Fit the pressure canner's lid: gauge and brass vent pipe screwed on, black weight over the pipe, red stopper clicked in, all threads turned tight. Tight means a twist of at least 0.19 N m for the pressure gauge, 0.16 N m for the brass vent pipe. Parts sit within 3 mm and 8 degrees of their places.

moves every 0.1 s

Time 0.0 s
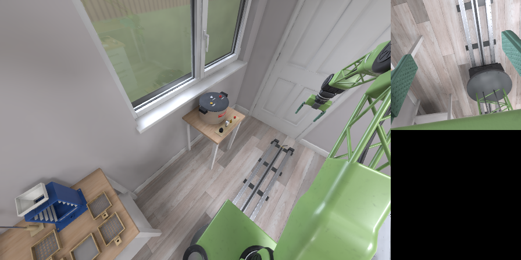C551 R690658416500600500574500433104e636527340 E543551

hold
B501500504
B504500513
B508500525
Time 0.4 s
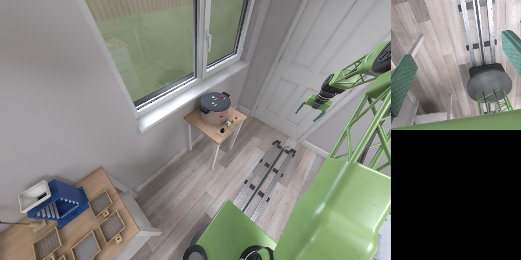C551 R690658416500600500574500433104e637527339 E543551

B512500538
B515499550
B518498559
B520497567
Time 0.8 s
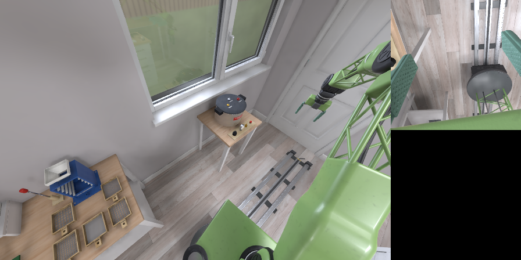C551 R689658416500600500574500433104e638527337 E543551

B522496572
B523495576
B524494577
B523492575
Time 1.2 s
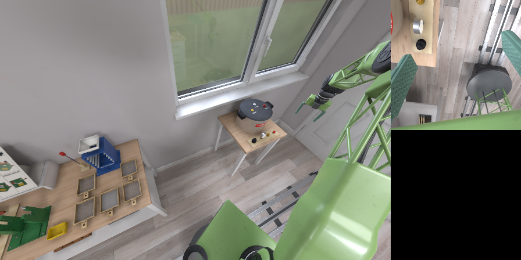C551 R690658416500600500574500433104e639527337 E543551

B521491571
B518491566
B515492558
B512493549
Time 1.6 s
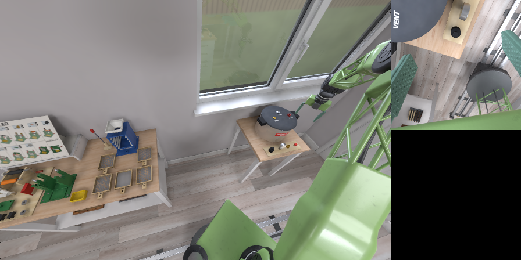C551 R690658416500600500574500433104e638527338 E543551

B509494537
B506496525
B503498512
hold
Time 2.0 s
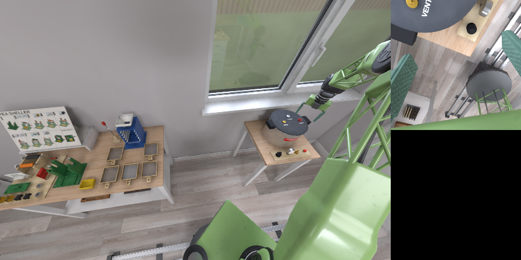C551 R690658416500600500574500433104e636527340 E543551

hold
hold
hold
E496499
E478495
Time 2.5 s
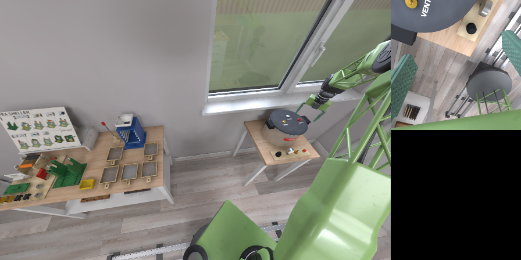C551 R689658417500600500574500433104e636527341 E543551

E447489
E412482
E384477
E369473
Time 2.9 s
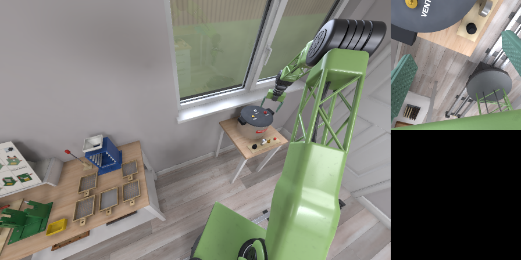C547 R626659464500600500591500458104e599528375 E525548

E370473
E386477
E417483
hold
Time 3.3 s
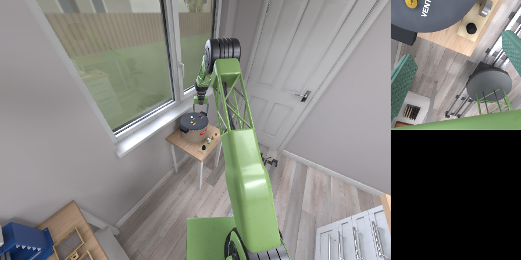C541 R500661495500600500600500507104e519529404 E496542

hold
hold
hold
hold
hold
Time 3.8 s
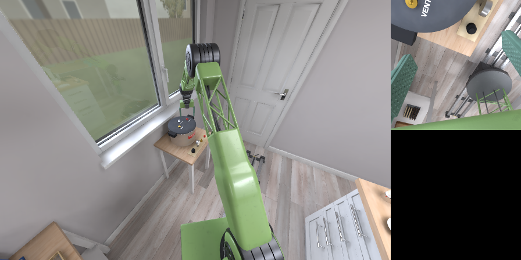C540 R481661494500600500599500515104e506529404 E492541

hold
R504509499500497500476
R508519498500493500500
R512531497500489500500
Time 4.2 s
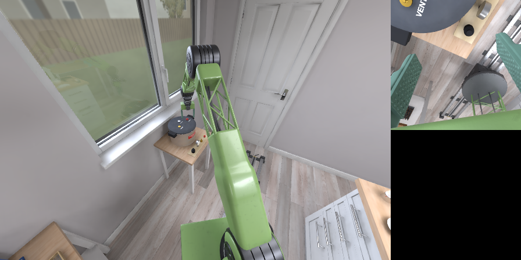C540 R483667493500600500598500521084e507531405 E492541

R515538496500485500500
R518544496500483500500
R520548495500482500500
R520548495500482500500
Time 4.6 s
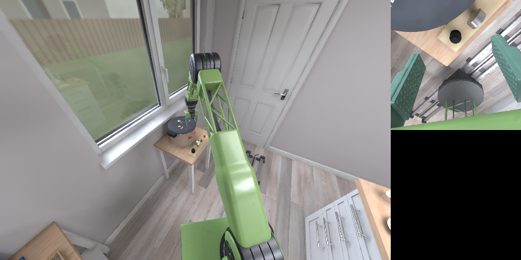C540 R491686491500600500589500546080e510539412 E492541

R520548494500482500500
R519548495500482500500
R520549495500482500500
R520548495500482500500
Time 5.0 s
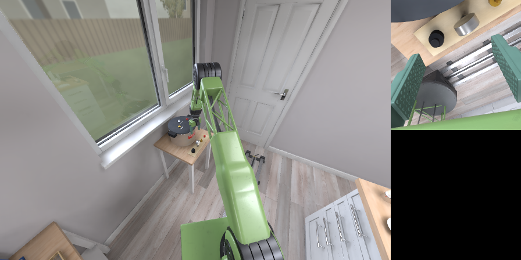C540 R500707489500600500573500568080e513550420 E492541

R519547495500482500500
R518544495500483500500
R517539496501485500500
R513529497501489500500
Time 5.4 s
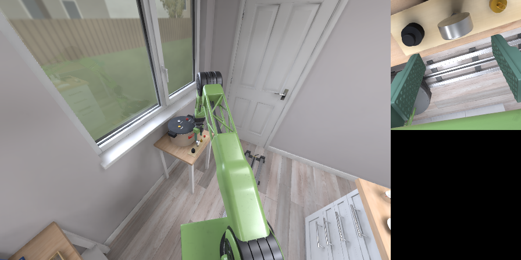C540 R507725487500600500555500584080e517563426 E492541

R507520498500492500500
R503509499
R501503500
hold
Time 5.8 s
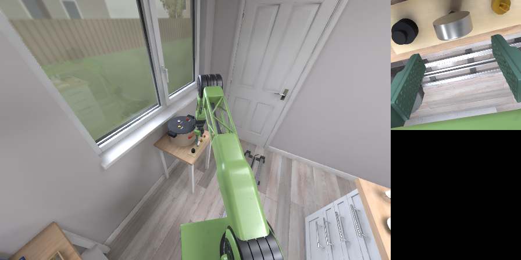C540 R508729487500600500551500586080e518566428 E492541

R500500500
R500501500
R496508502
R492517505
R491525505500499500500
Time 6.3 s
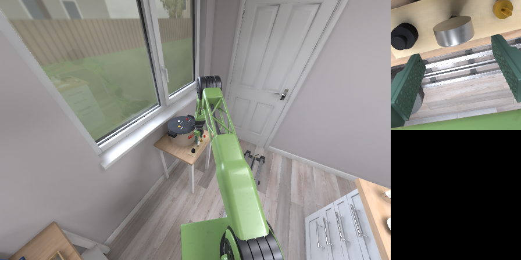C540 R507732488500600500551500586080e517570430 E492541

R493526503
R496528501
R499527501
R501524500
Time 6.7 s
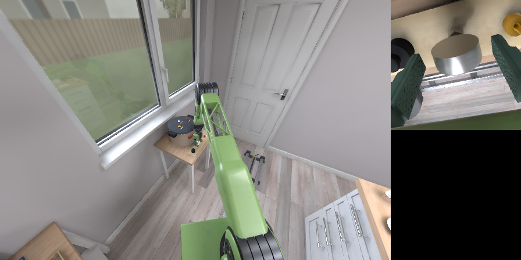C540 R505744488500600500550500587080e515580433 E492541

R500518500
R500511500
R500504500
hold
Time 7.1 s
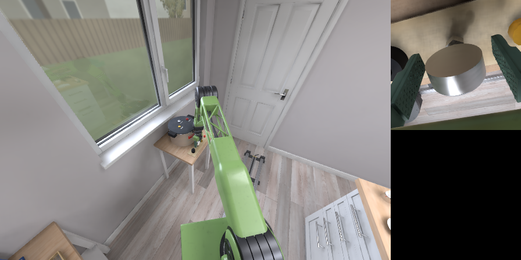C540 R505749489500600500550500587080e515585434 E492541

hold
R500500500500500500460
R500500500500500500460
R500500500500500500460
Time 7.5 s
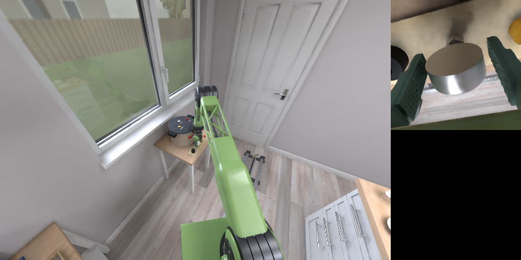C540 R505749489500600500550500587064e515585434 E492541

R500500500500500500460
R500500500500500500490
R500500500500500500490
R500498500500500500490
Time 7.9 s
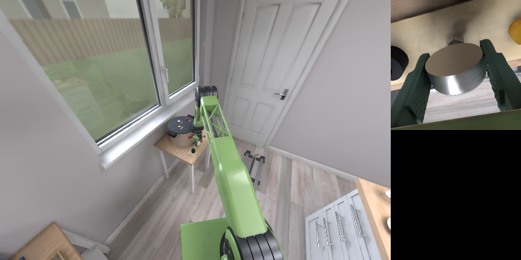C540 R505749489500600500550500587054e515585434 E492541

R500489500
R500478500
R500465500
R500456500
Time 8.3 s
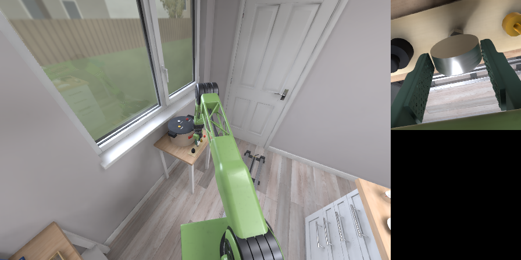C540 R505741488500600500550500587056e515577432 E492541

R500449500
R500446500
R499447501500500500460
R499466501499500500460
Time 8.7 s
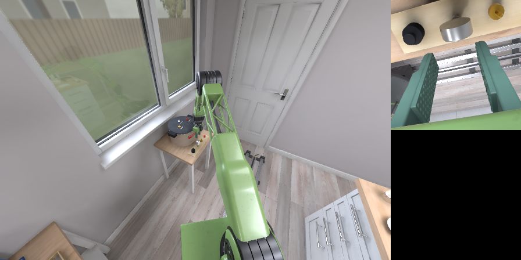C540 R505718489500600501550500587044e516559425 E492541

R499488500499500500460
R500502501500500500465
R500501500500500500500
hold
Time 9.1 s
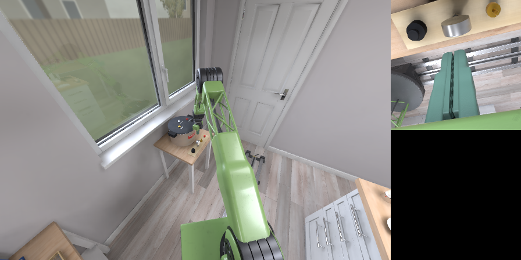C540 R505715489500600500550500587000e517557424 E492541

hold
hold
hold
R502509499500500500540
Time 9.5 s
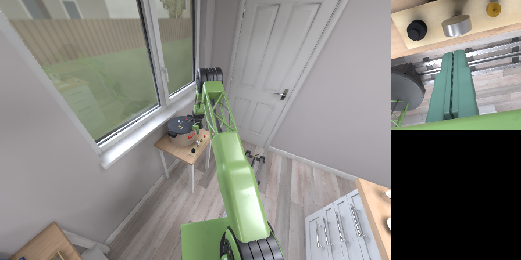C540 R505715489500600500550500587000e517557424 E492541

R503518498500500500540
R505527498500500500540
R505529498500500500540
R505526498500500500540
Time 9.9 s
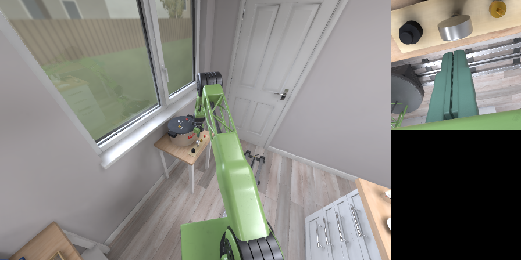C540 R506725488500600500550500587001e517565427 E492541

R503519498500500500540
R501509498500500500540
R500503500500500500540
R500500500500500500540
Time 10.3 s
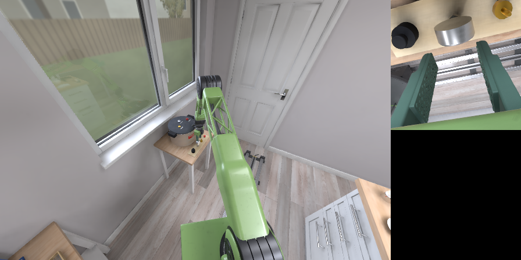C540 R507730487500600499550501587054e517568429 E492541

hold
hold
hold
R497508502501500500500
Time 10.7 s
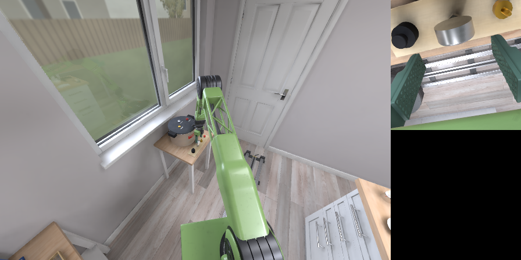C540 R507730487500600499550501587080e517568429 E492541

R494517504
R494523504
R496524502
R499525501
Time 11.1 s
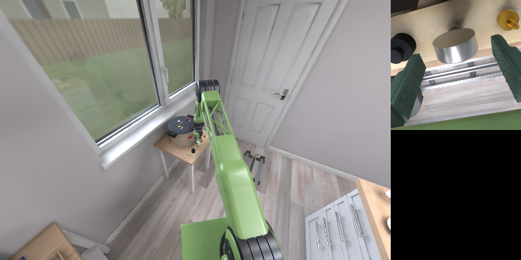C540 R505739489500600500550500587080e515576432 E492541

R500525500
R500522500
R500517501
R500510500
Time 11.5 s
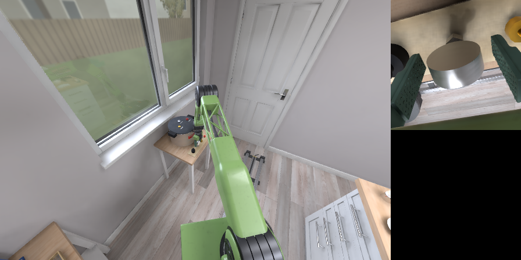C540 R505748489500600500550500587080e515584434 E492541

hold
hold
hold
hold
R500500500500500500460
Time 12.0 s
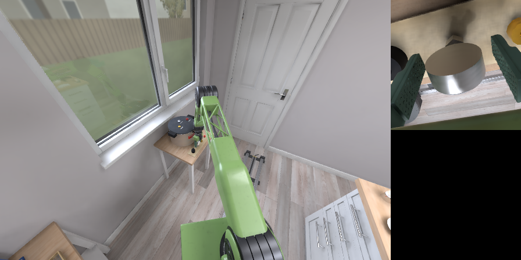C540 R505749489500600500550500587080e515585434 E492541

R500500500500500500460
R500500500500500500460
R500500500500500500460
R500500500500500500460
